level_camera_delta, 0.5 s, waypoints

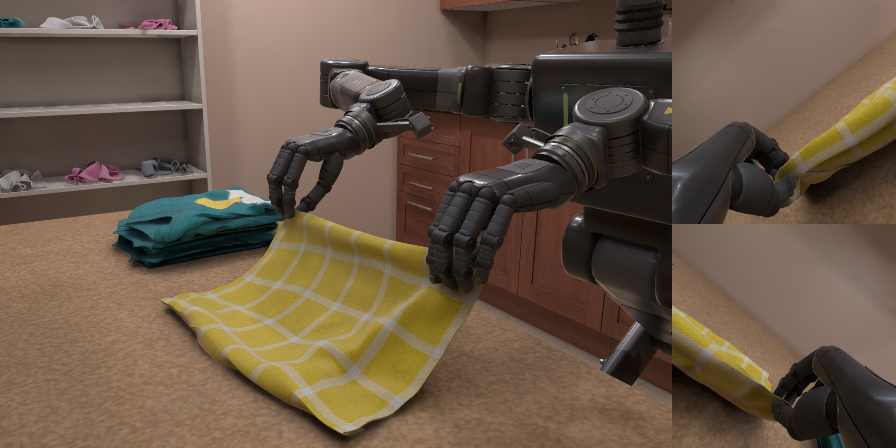R -58 200 811, -36 89 -27, -71 -45 -54, 0, tips 17 43 122, 21 58 125, 4 58 124, -12 54 122, -28 56 110. L 110 200 548, -40 89 -21, 79 45 41, 0, tips 17 -44 122, 21 -59 125, 4 -57 124, -13 -54 121, -28 -55 109. Base. Camera 1122, 0 26 97, 100 1 0

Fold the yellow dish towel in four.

R540545526502500497500t500510496i500492497m500497499 L541544526501500496500t501492497i499509497m500502499l500499500
